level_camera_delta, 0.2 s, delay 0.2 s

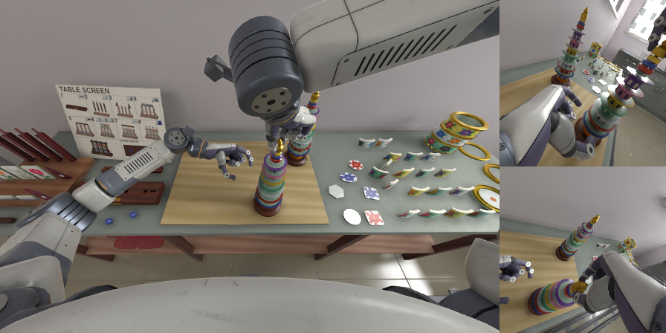R 68 275 280, 0 100 -1, 62 1 78, 9, tips 16 29 124, 15 63 125, 7 45 62, -11 42 56, -22 42 51. L -23 440 325, 61 50 -61, -71 0 -71, 41, tips 15 -9 117, 15 -86 118, 7 -43 74, -10 -40 66, -21 -39 59. Base. Head 0 52. Camera 599, 0 79 62, 100 0 0

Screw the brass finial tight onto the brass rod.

R500501500500501500497t501500500i500500501m500500500r500499500l500500500 L500500500500500500501t500501501i500500500m500500499r500500500l500500500 B500500500
